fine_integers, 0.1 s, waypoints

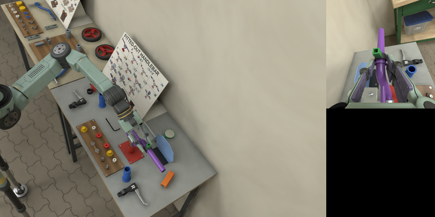R 669 -423 206, 20 -75 -64, -96 -1 -28, 31. Base. Camera 250 -908 1263, 44 45 -78, 82 -56 14
66851,-42338,20612,16832,-18981,10689,3062,0,0,0

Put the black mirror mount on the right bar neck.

66892,-41902,20585,16793,-18990,10487,0,-5,25,2
